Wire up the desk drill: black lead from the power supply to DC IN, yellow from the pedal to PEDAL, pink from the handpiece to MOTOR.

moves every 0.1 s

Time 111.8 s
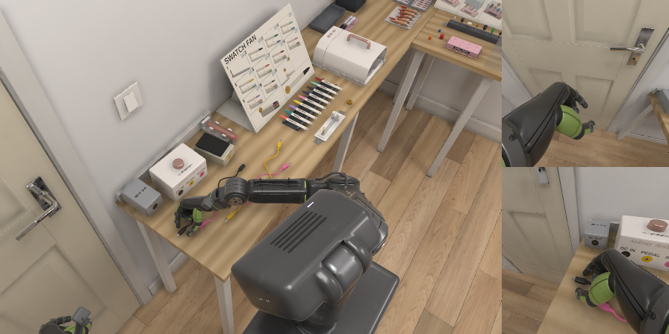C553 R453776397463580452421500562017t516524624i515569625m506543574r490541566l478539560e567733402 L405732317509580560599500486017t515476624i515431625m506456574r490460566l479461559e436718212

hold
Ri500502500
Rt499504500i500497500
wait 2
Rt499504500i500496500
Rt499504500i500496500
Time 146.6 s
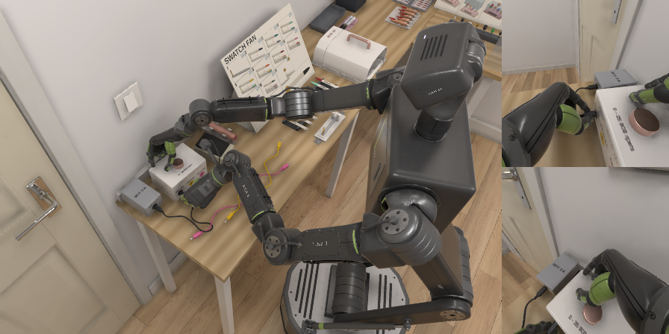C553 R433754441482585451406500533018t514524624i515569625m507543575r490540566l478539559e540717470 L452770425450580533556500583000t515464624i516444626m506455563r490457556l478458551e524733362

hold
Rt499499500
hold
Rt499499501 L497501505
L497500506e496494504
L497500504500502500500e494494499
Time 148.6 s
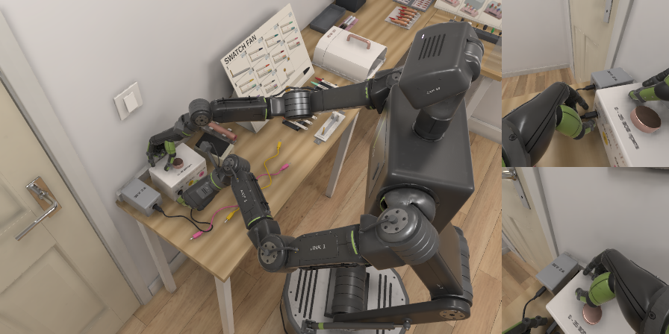C553 R433754442483585450406500533018t515523624i515569625m507543575r490540566l478539559e540717470 L451770424453580538563500578016t516475624i515433625m506455566r490458559l478460554e522732356

Lm500502507r500501506l501502504
L502498499l501502503
Rt499501501 L502495499m500501504r500501505
R502498499 L504490496t500501500i500499500m500500502r500500502l500500502
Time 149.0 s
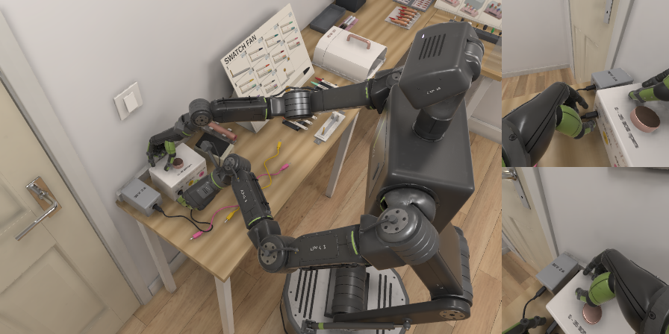C553 R433754442483585450406500533017t515524624i515569625m507543575r490540566l478539559e540717470 L452769424453580538563500578015t515475624i515432626m506457572r490460565l479462558e522732356

R502495499 L507484493m500500502r500500502
R503489500 L511478487500501500500m500500502l500500501
R506480502500501501500 L515474480500504500500l501500501
R514475506500502501500t501500499 L517473471500507500500e497499459
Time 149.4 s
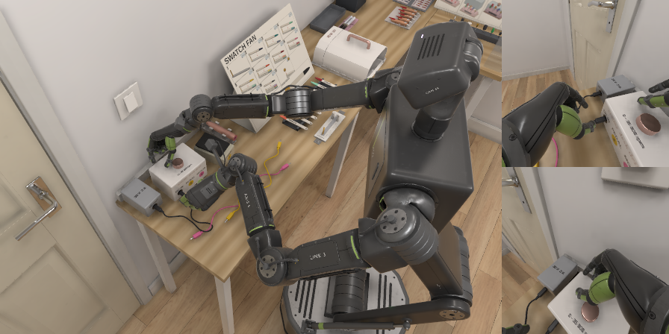C553 R435749442482585451406499534017t514525625i515569625m507543575r490540566l478539560e541717473 L457759418455580540566500575017t515476624i515431626m507457574r490459566l479461559e521732348

R525474510499504500500 L518474463500511500500e498496447
R534476515499505500500t501500500 L518475458500514500500e502494439
R542481519498506501500 L519476455500516500500e506490436
R547486522498507501500 L519477454500516500500e510484434
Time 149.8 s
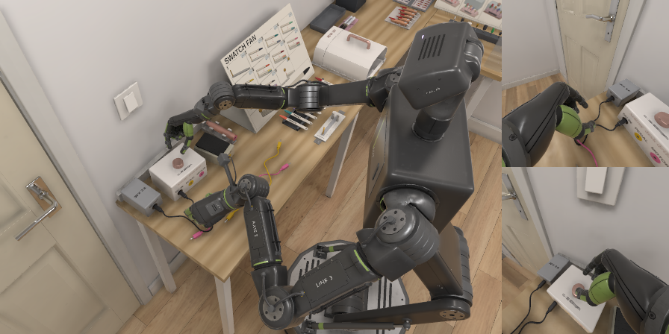C553 R450740449476584451409499542017t515525625i515569625m507543575r490540566l478539560e551723485 L464749400464580548580500560017t515476624i515431626m507457574r490459566l479461559e521730323

R549491523498507500500 L518477455500517500500
R550492523498507500500 L518477455500517499500
R550494523498507500500 L518477455500517499500
R550494523498508500500 L518478457500516500500
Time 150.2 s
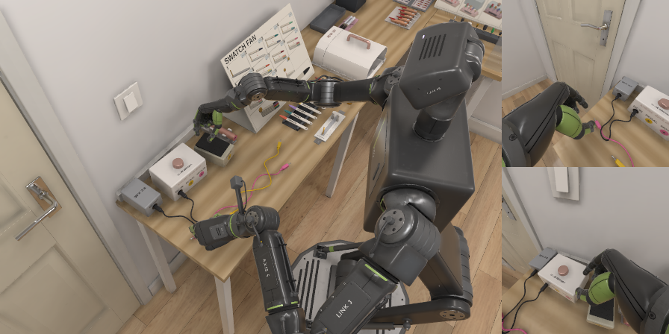C553 R468737458471583452414499551017t515525625i515569625m507543575r490540566l478539560e569729497 L471740383475580555591500542017t515476624i515431626m507457574r490459566l479461559e529719295

R550495523498508500500 L516480461500515500500
R550495523499507501500e545499525 L513484470500512500500
R550495524499507501500e547494525 L509488480500508500500
R547496524498507500500 L505493489500504500500
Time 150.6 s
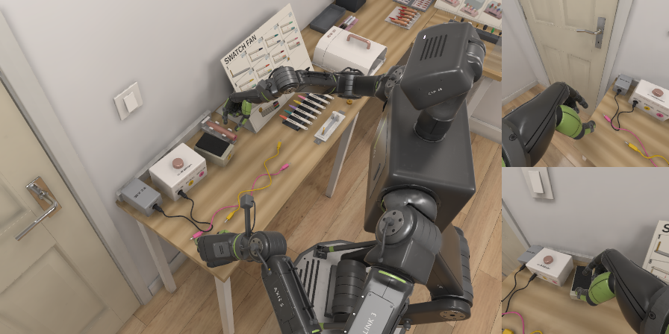C553 R492735469463581455421499562017t515525625i515569625m507543575r490540566l478539560e589730507 L477733369485580558597500524017t515476624i515431626m507457574r490459566l479461559e540703278

R543496521498506500500
R534496516498505500500
R524497511499503500500 L501499500
R513498506500502500500
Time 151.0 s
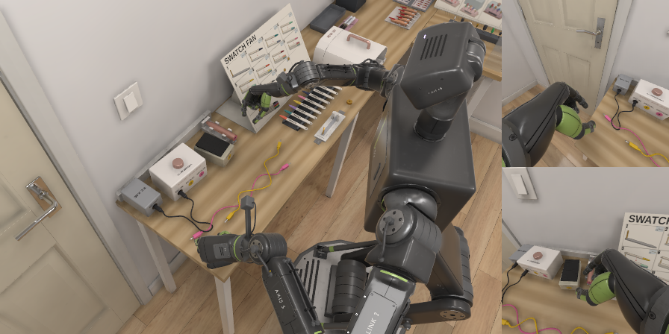C553 R505734475460580456426500567017t515525625i515569625m507543575r490540566l478539560e605726513 L478733368485580559597500524017t515476624i515431626m507457574r490459566l479461559e541702276

R506499502
hold
hold
hold
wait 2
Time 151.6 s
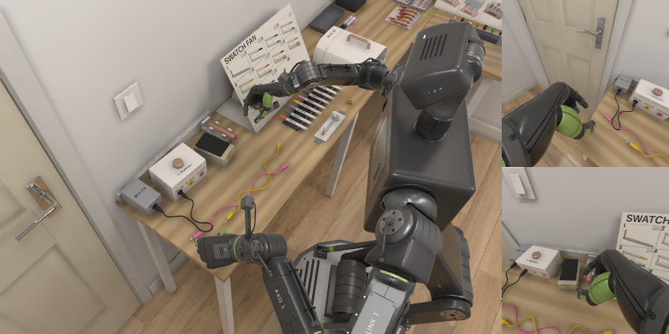C553 R505734475460580456426500567017t515525625i515569625m507543575r490540566l478539560e606725514 L477733368485580559597500524017t515476624i515431626m507457574r490459566l479461559e541702276

R500500501 L501500500
hold
hold
hold
